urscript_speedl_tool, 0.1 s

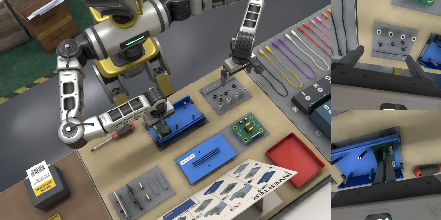R -93 1092 504, 0 100 0, -85 0 -53, 4. L 211 1034 678, 0 100 0, -87 0 -49, 110. Base. Camera 1155, -6 89 46, 100 7 0

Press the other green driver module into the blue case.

speedl(in_tool([-0.005, 0.002, 0.036, 0.00, 0.00, 0.04]), a=5) # right
rq_move(254) # right
speedl(in_tool([0.000, 0.000, 0.000, 0.00, 0.00, 0.00]), a=5) # left
rq_move(0) # left
set_base([0.000, 0.000, 0.00])
